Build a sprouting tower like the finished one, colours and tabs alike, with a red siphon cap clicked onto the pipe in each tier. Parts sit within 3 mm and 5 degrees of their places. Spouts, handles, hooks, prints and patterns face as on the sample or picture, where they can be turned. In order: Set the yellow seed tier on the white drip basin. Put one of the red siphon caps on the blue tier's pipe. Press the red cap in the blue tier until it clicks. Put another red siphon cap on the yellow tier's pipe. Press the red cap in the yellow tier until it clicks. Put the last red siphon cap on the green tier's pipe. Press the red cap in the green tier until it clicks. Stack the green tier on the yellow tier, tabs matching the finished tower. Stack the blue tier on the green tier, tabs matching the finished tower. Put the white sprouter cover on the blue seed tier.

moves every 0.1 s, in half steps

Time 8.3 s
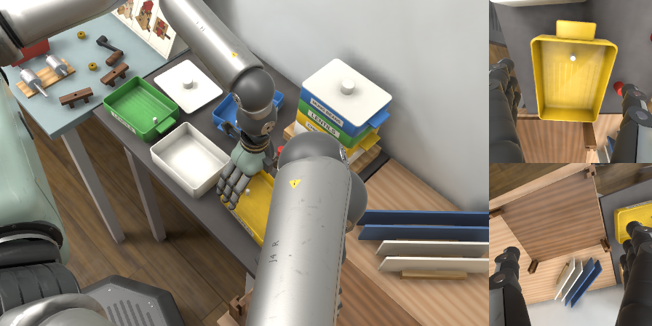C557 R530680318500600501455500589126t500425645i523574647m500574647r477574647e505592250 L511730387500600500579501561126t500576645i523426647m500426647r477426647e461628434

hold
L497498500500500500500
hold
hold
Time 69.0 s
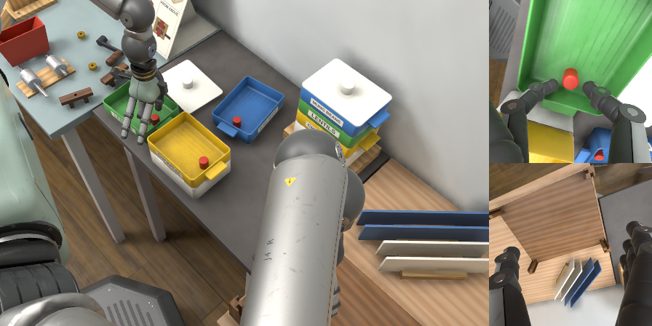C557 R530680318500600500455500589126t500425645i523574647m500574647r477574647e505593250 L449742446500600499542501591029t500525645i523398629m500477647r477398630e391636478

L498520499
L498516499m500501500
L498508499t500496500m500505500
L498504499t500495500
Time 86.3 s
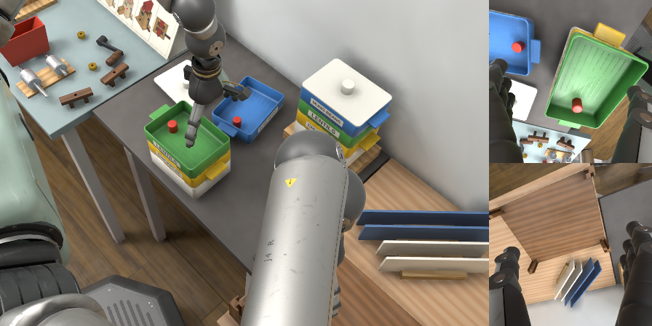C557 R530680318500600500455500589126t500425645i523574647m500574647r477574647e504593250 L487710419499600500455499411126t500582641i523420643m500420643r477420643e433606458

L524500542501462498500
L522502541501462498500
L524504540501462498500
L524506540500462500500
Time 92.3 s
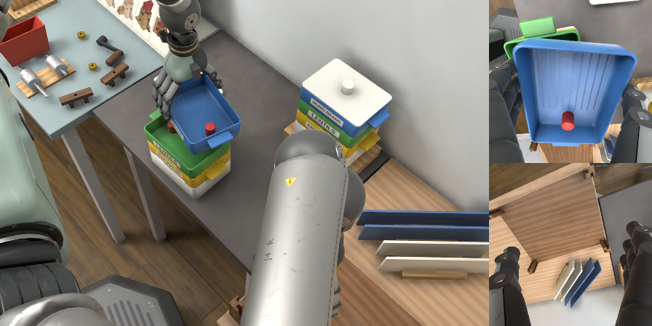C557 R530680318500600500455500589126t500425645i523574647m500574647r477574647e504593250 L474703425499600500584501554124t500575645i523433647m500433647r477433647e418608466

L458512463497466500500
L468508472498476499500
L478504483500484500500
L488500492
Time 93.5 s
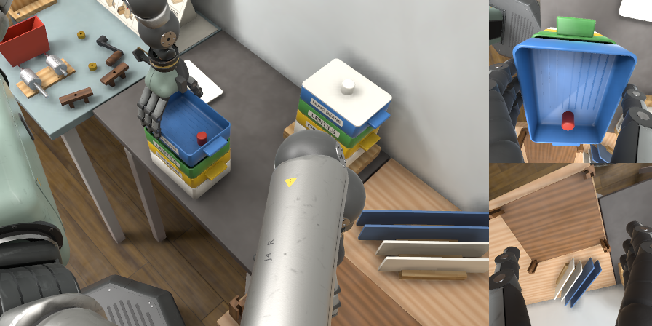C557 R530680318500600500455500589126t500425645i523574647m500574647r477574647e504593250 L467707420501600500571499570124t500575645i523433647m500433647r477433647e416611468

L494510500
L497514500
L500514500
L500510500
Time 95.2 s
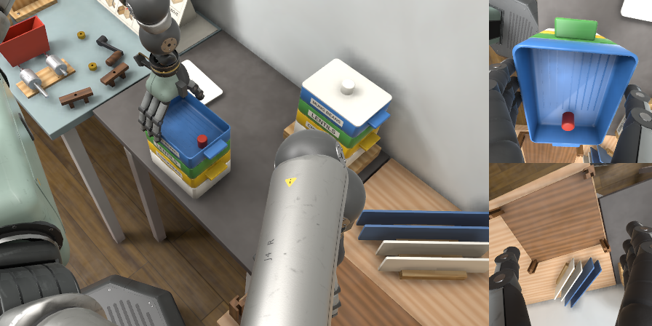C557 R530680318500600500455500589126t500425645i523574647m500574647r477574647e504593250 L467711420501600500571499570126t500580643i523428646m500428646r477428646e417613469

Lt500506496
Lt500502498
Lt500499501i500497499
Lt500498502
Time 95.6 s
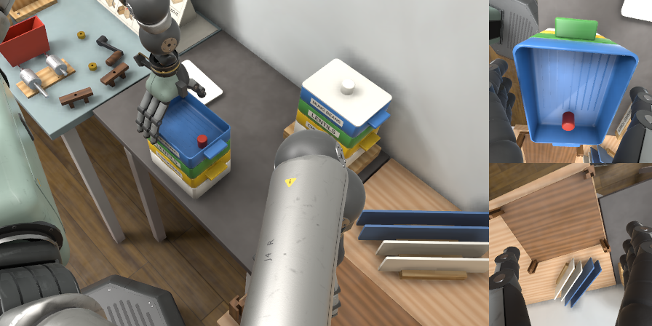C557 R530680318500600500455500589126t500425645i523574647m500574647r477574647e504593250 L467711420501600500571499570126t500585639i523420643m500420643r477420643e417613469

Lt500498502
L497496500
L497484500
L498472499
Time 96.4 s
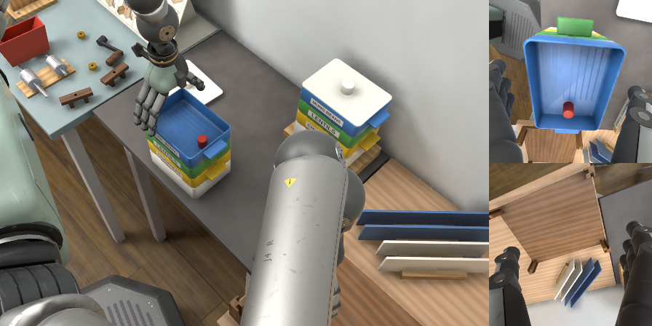C557 R530680318500600500455500589126t500425645i523574647m500574647r477574647e504593250 L467704420502600500571499570126t500583641i523419643m500420643r477420643e414609468

hold
hold
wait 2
Lt500499501i500497498m500501501r500496499
Lt500496502i500490495m500503502r500489495
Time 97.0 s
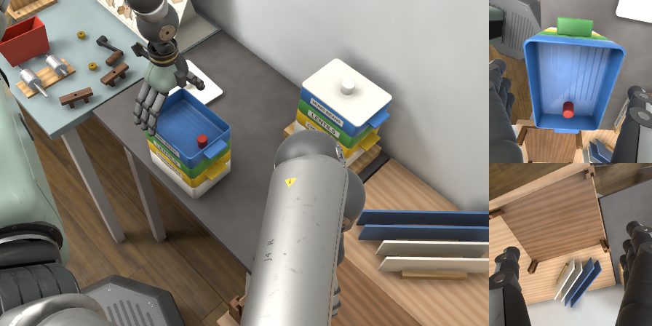C557 R530680318500600500455500589126t500425645i523574647m500574647r477574647e504593250 L467703421501600500571499570126t500583641i523419643m500420643r477419642e414609468

Lt500494503i500486492m500505503r500483490
Lt500494503i500483489m500506503
Li500487491r500487491
Li500492494
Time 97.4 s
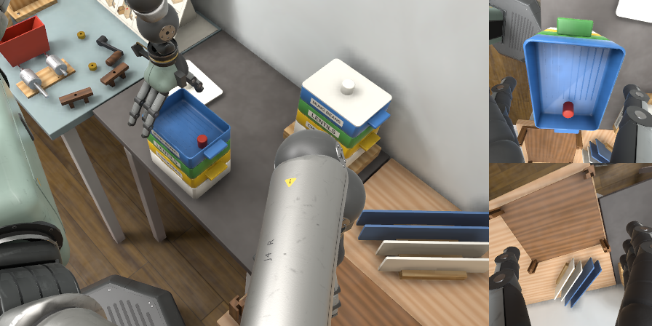C557 R530680318500600500455500589126t500425645i523574647m500574647r477574647e504593250 L467703421501600500571499570126t500578644i523404634m500425645r477404634e414609468

Li500496497m500501501
hold
Lt500497500m500503500
L500498506500494500500t500494500m500507500
L505494515500488500500t500491500m500509500e498490496
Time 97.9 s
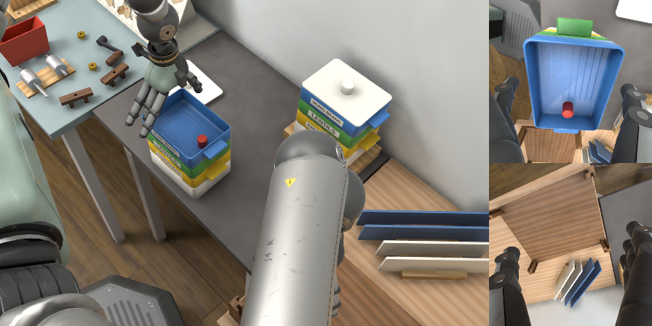C557 R530680318500600500455500589126t500425645i523574647m500574647r477574647e504593250 L467703421501600500570499571126t500574645i523397629m500429647r477398630e414609468

L510490528500480500500t500490500m500510500e491478495
L515486537500474500500t500489500m500510500e489484498
L517482544500468500500t500491500m500511500e487496502
L516478549500466500500t500493500m500511500e486498504
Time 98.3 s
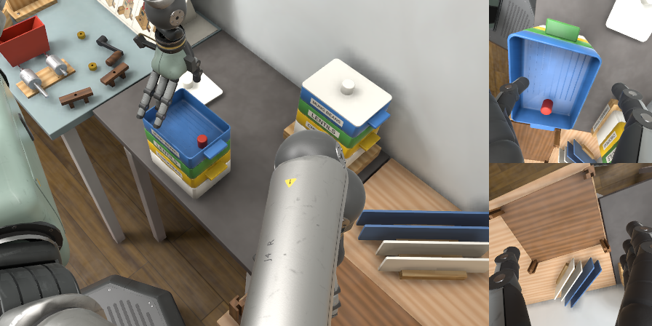C557 R530680318500600500455500589126t500425645i523574647m500574647r477574647e504593250 L470701427501600500558500581105t500563645i523397629m500440647r477398630e411606468

L515478550500464500500t500494500m500512500
L512480550500464500500t500494499m500512500
L509482550500464500500t500493499m500512500
L507482549500464500500t500492499m500511500e491488498
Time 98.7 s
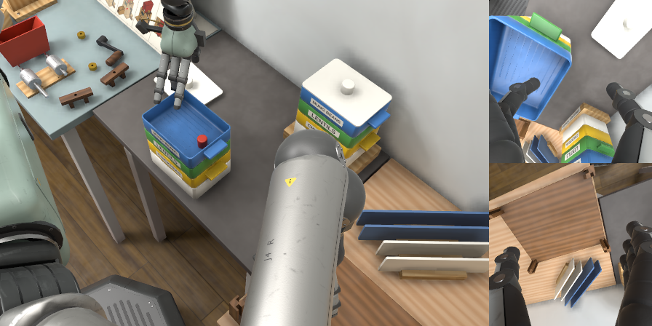C557 R530680318500600500455500589126t500425645i523574647m500574647r477574647e504593250 L473697439501600499534500594084t500556645i523397629m500454647r477398630e408606469

L505486549500464500500t500491500m500512500e492480493
L502492549502466501500t500491500m500512500e495490496
L500498548502466501500t500491500m500511500e495504503
L497504548500464500500t500491500m500505500e492510506
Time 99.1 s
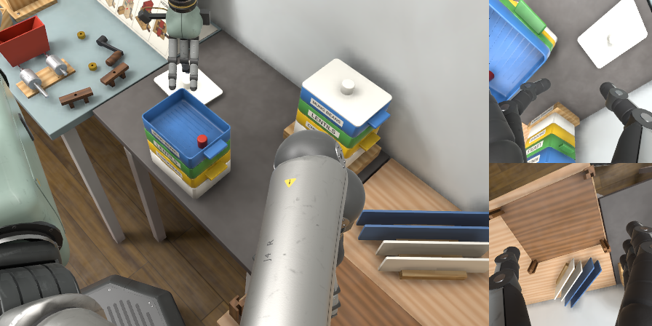C557 R530680318500600500455500589126t500425645i523574647m500574647r477574647e504593250 L475695451500600500504500600059t500546645i523397629m500469647r477398630e405604469

L495512551500464500500t500491500m500504500
L493520550500464500500t500490500
L490530547500464500500t500489500
L487540548503466500500t500499500m500503500
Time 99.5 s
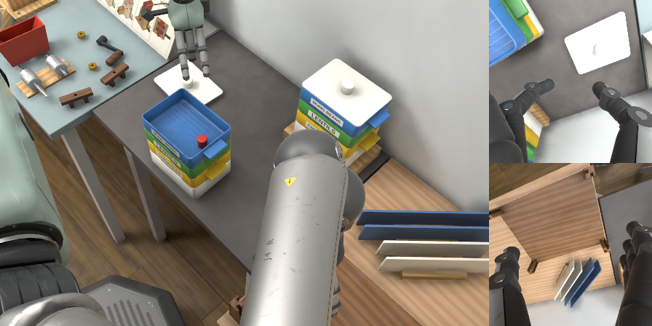C557 R530680318500600500455500589126t500425645i523574647m500574647r477574647e504593250 L474698461500600499479501598047t500537645i523397629m500472647r477398630e403608471

L486554549503466500500t500495499i500502501m500511497r500501501
L483568549500466500500t500498500i500501500m500501500r500499499
L483580546500466500500t500495500i500499499m500498500
L481586542500468500500t500495500
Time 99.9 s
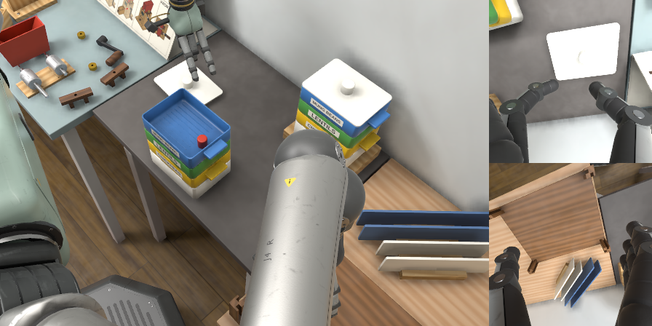C557 R530680318500600500455500589126t500425645i523574647m500574647r477574647e504593250 L472712472500600499455500589037t500533645i523399630m500478646r477398630e402617474

L483586538501474498500i500499499e501552511
L484580531503478500500e502556510
L488558519501484498500t500499500
L492534509501492498500
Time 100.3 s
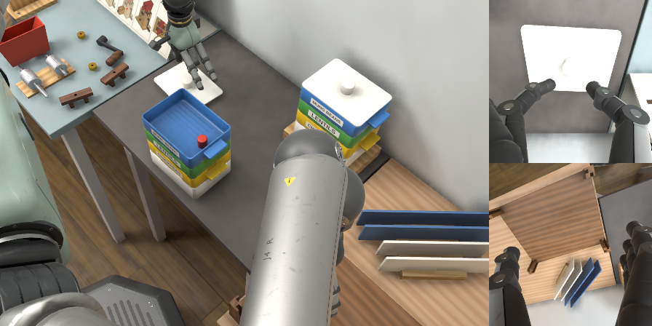C557 R530680318500600500455500589126t500425645i523574647m500574647r477574647e504593249 L468731480500600500437500578037t500529645i523398629m500474646r477399630e401627476

L497514503
L498504499500500500500
hold
hold
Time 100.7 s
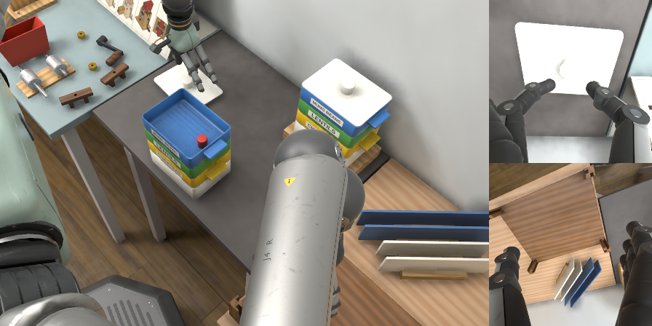C557 R530680318500600500455500589126t500425645i523574647m500574647r477574647e504593250 L468734481500600500436500577038t500529645i523398629m500473646r477399630e402628476

hold
hold
hold
L498496496
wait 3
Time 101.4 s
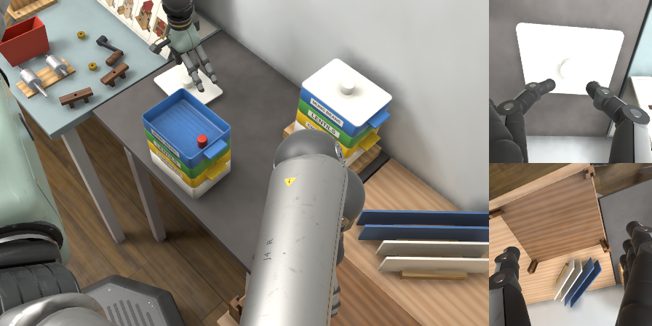C557 R530680318500600500455500589126t500425645i523574647m500574647r477574647e504593250 L468733480500600500436500577038t500529645i523398629m500473646r477399630e402628476

L503510497500498500500
L504526495
L501542496e513532501
L500552497t500498500m500501500e513540501
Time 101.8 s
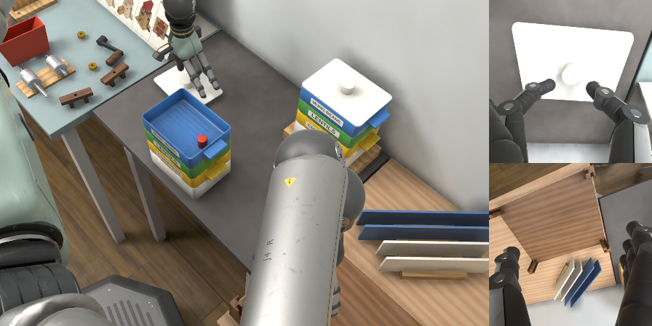C557 R530680318500600500455500589126t500425645i523574647m500574647r477574647e504593250 L469740480500600500436500577038t500529645i523398629m500473646r477399630e403632476

L498544499t500495500m500505500
L498528499t500492500m500508500
L497512497t500489500m500511500
L497502497t500497499i500500501m500503499r500499499
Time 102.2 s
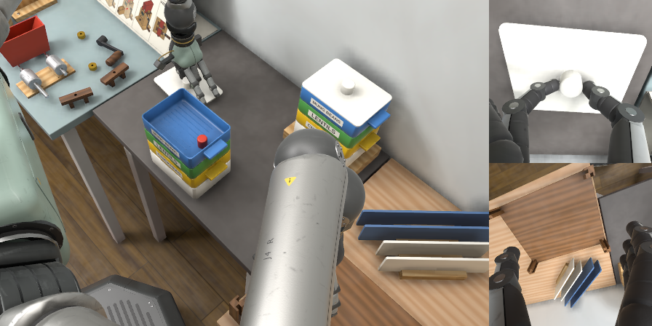C557 R530680318500600500455500589126t500425645i523574647m500574647r477574647e504593250 L469746480500600500436500577025t500523645i523398629m500480647r477399630e405636476

Lt500494498i500502502m500509497r500501501
Lt500490496i500505504m500516493r500504504
Lt500488496i500506505m500518493r500507506
Lt500487496i500506505m500519493r500508506
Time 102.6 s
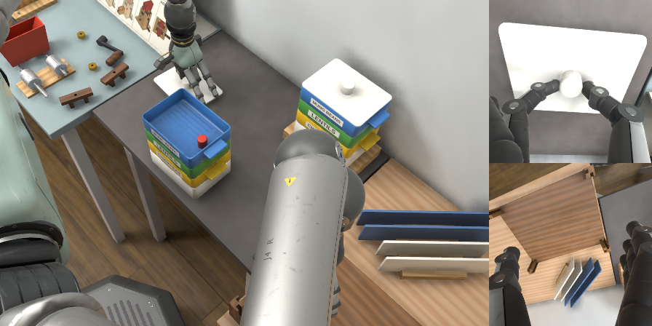C557 R530680318500600500455500589126t500425645i523574647m500574647r477574647e504593250 L469746480500600500436500577023t500522644i523402633m500481646r477403634e405636476

L498494499i500506505
L498484499t500488496i500506505r500506504
L500466497i500507505r500507504
L504438495i500507504r500507504
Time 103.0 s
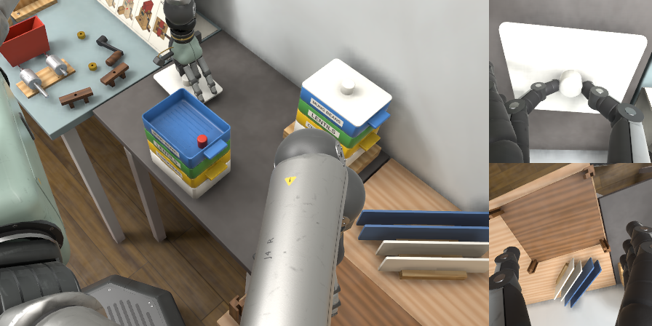C557 R530680318500600500455500589126t500425645i523574647m500574647r477574647e504593250 L469742480500600500436500577023t500522645i523409639m500480646r477412640e404635477

L505414491i500506504r500507504
L510400485i500506504r500507504
L517398480i500507504r500506503e505454494
L525400471500498500500i500503502e521450489
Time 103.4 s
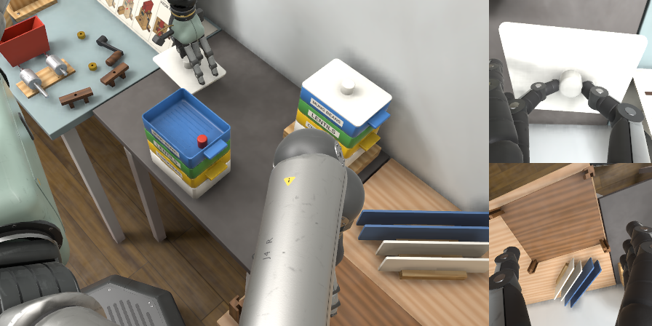C557 R530680318500600500455500589126t500425645i523574647m500574647r477574647e504593249 L471723477500600500436500577023t500522644i523415643m500480646r477418644e402627476

L532404461e531440482
L537412452499498502500i500501500r500503501e537442479
L540420442i500500499e542440473
L539430431500498500500e545444470
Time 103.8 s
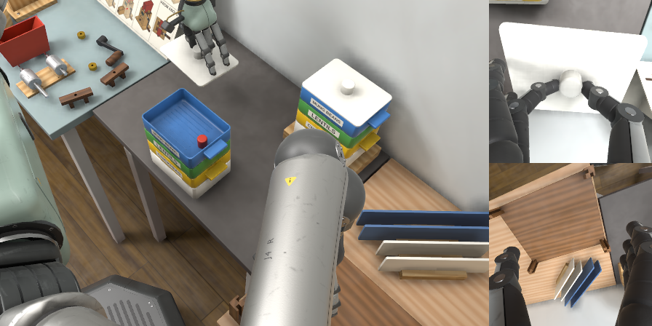C557 R530680318500600500455500589126t500425645i523574647m500574647r477574647e504593250 L481703466500600500435500576023t500522644i523418643m500480646r477422645e408614472

L537438421i500502501e546444466
L528454413500496500500i500505502e542456468
L521466404e541472472
L506478399498496499500e531472474
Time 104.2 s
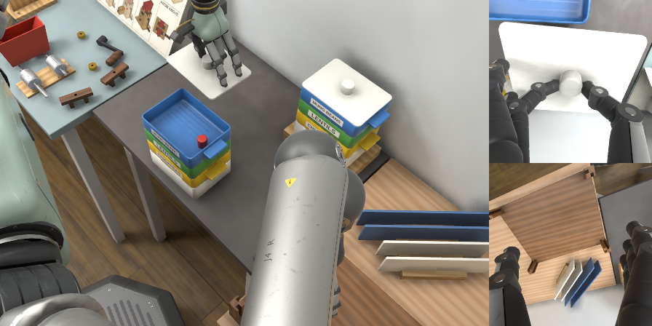C557 R530680318500600500455500589126t500425645i523574647m500574647r477574647e504593250 L486694446500600500433500574023t500522644i523422645m500480646r477423645e416604466

L492490397e524470476
L475500401497496500500e519482482
L463506403
L458512412500498500500
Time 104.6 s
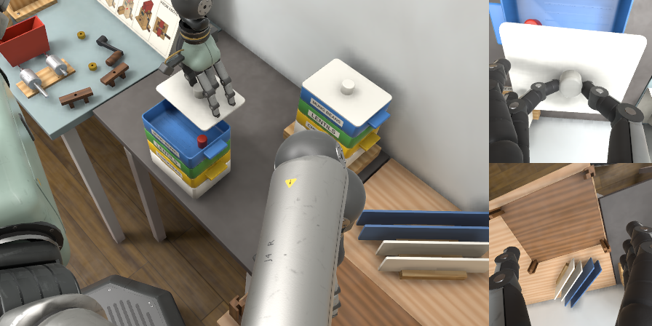C557 R530680318500600500455500589126t500425645i523574647m500574647r477574647e504593250 L482694427500600500431500572023t500522644i523423645m500480646r477423645e420600462

L455514423500498500500
L463512446
L475508468497498500500
L488502487
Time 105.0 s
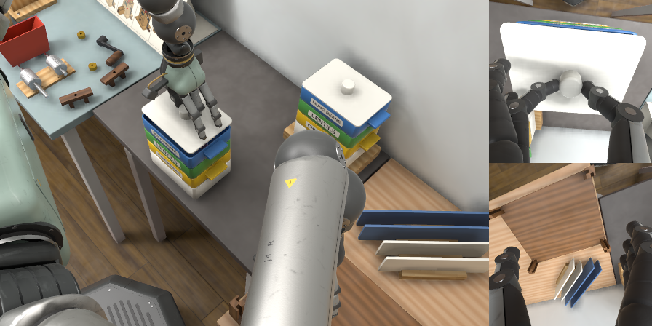C557 R530680318500600500455500589126t500425645i523574647m500574647r477574647e504593250 L474698414500600500430500571023t500522644i523423645m500480646r477423645e422601461

hold
hold
hold
hold
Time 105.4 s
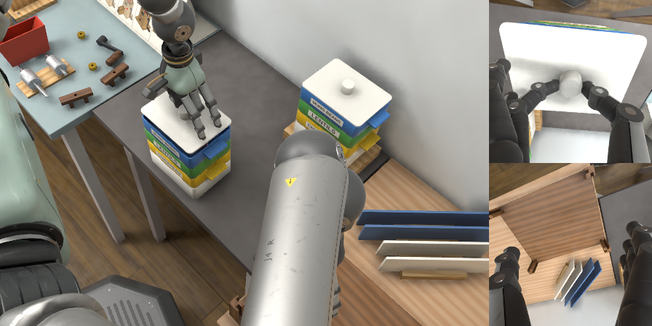C557 R530680318500600500455500589126t500425645i523574647m500574647r477574647e504593250 L474698414500600499430500571023t500522644i523423645m500480646r477423645e422601461

hold
L496498499
hold
L497498500
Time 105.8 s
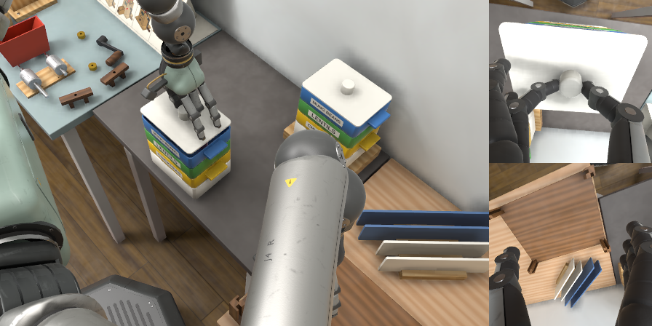C557 R530680318500600500455500589126t500425645i523574647m500574647r477574647e504593250 L474698414500600499430500571023t500522644i523423645m500480646r477423645e422601461

hold
hold
L495504503
L493510505500498500500e502502501
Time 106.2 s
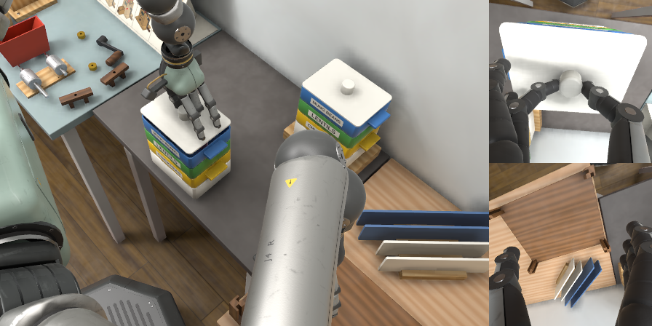C557 R530680318500600500455500589126t500425645i523574647m500574647r477574647e504593250 L474699415500600499430500571023t500522644i523423645m500480646r477423645e422602462

L495514503e506504500
L499514502e508508499
L497514500e508510499
L497510497e507506498
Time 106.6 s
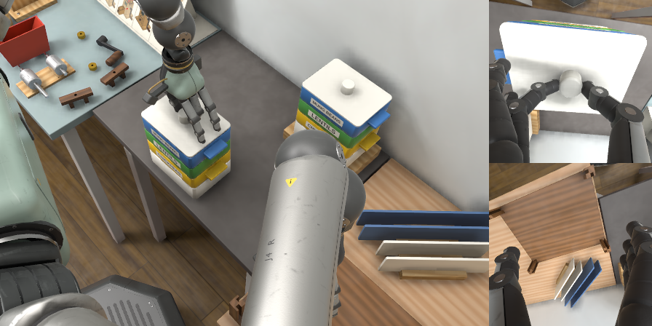C557 R530680318500600500455500589126t500425645i523574647m500574647r477574647e504593250 L474703415500600499429500571023t500522644i523423645m500480646r477423645e423603462

L497504497
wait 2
L497498500t500494498m500510497
Lt500499500m500501500
Lt500501500m500499500
Lt500501500
Lt500501500m500500499
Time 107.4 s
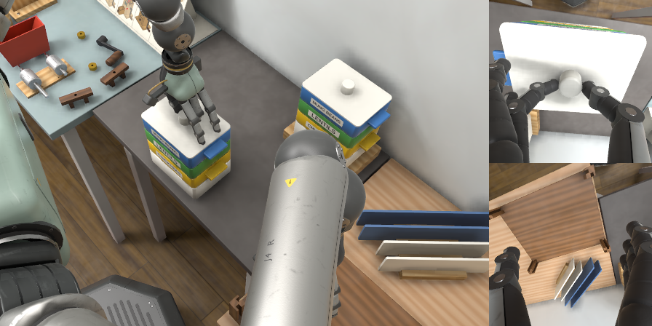C557 R530680318500600500455500589126t500425645i523574647m500574647r477574647e504593250 L474703415500600499429500571027t500523645i523423645m500478646r477423645e423603462

Lt500501500m500499500
Lt500505500i500498499m500495500r500498499
Lt500506500i500488494m500495500r500488494
Lt500504500i500483491r500486492
Li500486492m500498500r500486492
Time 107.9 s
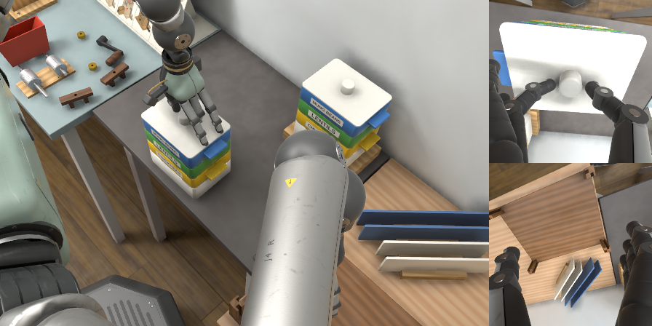C557 R530680318500600500455500589126t500425645i523574647m500574647r477574647e504593250 L473703415500600499429500571036t500528645i523413641m500474646r477414641e423603462

L498492499t500502500i500487491m500497500r500487491
L498478499t500504500i500490492m500496500r500490493
L494456495r500491493
L484434488t500506500i500495496m500494500
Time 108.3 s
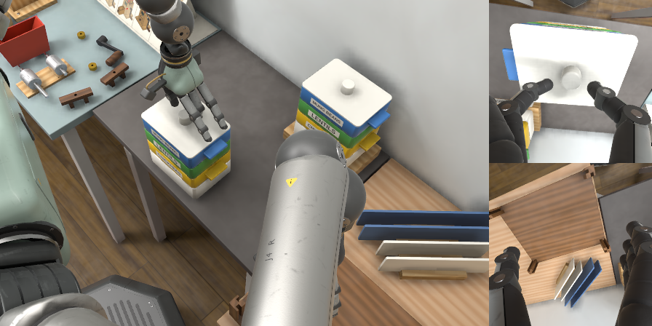C557 R530680318500600500455500589126t500425645i523574647m500574647r477574647e504593250 L473698414500600499429500571042t500531645i523400631m500470646r477401632e421601462

L474428478t500508500m500492500
L462434464t500511500m500490500
L461448463t500511500m500490500r500499499e482466487
L471464472
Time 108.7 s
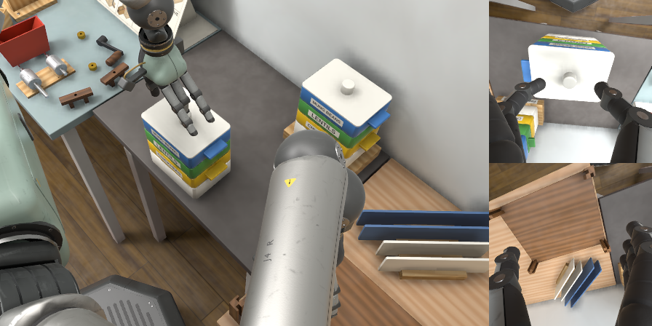C557 R530680318500600500455500589126t500425645i523574647m500574647r477574647e504593250 L466683407500600500429500571063t500541645i523397629m500460646r477398630e416593460

L482480484
L492492493
hold
hold
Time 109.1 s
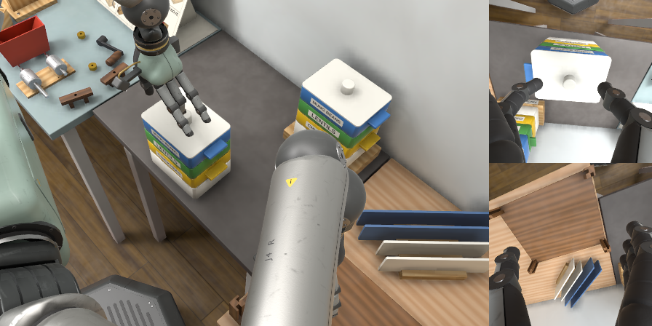C557 R530680318500600500455500589126t500425645i523574647m500574647r477574647e504593250 L465682406500600500429500571069t500544645i523397629m500457646r477398629e415591459

hold
hold
hold
L497498500
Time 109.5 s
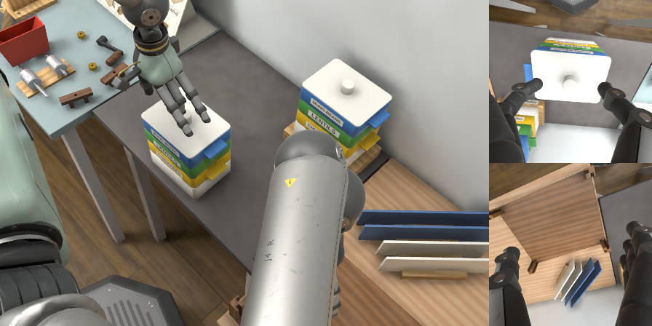C557 R530680318500600500455500589126t500425645i523574647m500574647r477574647e504593250 L465682406500600500429500571069t500544645i523397629m500457646r477398629e415591459

hold
hold
hold
hold
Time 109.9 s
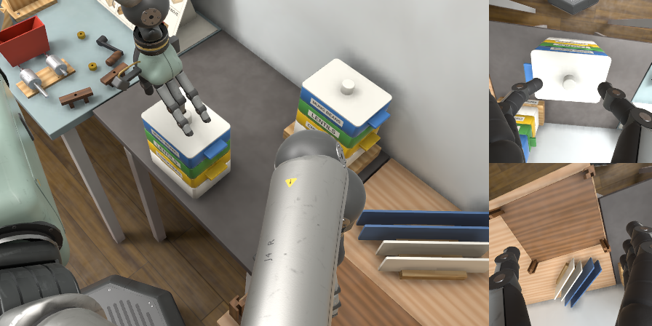C557 R530680318500600500455500589126t500425645i523574647m500574647r477574647e504593250 L465682406500600500429500571069t500544645i523397629m500457646r477398629e415591459

hold
hold
hold
hold
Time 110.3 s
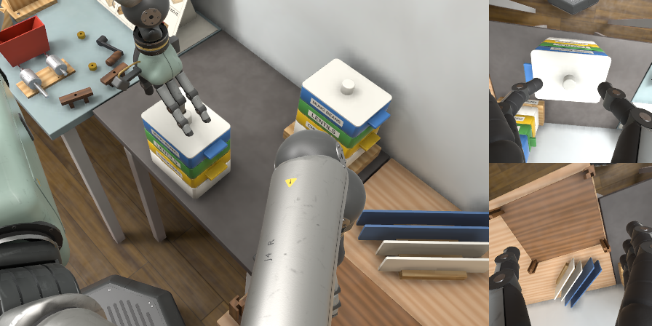C557 R530680318500600500455500589126t500425645i523574647m500574647r477574647e504593250 L465682406500600500429500571069t500544645i523397629m500457646r477398629e415591459

done
